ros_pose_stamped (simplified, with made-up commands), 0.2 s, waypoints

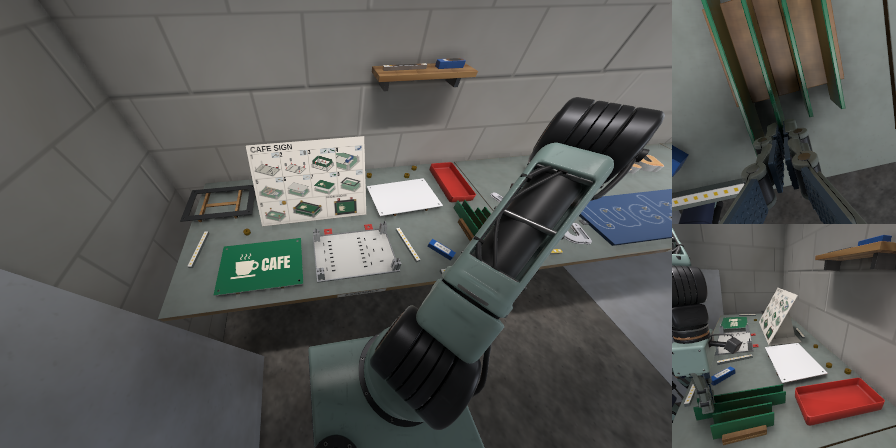R 364 -489 56, 0 1 -100, -1 -100 -1, 3. Base. Head -8 50. Camera -4 124 690, 63 -9 -77, -15 -99 0
pose: {position: {x: 0.3644, y: -0.4885, z: 0.0561}, orientation: {x: -1.000, y: 0.003, z: -0.001, w: 0.003}}
gripper: {position: 0.0026}
base: {forward: 0.0000, left: 0.0000, turn_left: 0.000}
head: {pan: -0.148, tilt: 0.880}

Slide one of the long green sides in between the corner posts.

pose: {position: {x: 0.3644, y: -0.4886, z: 0.0687}, orientation: {x: -1.000, y: 0.003, z: -0.002, w: 0.002}}
gripper: {position: 0.0002}
base: {forward: -0.0001, left: 0.0001, turn_left: 0.000}
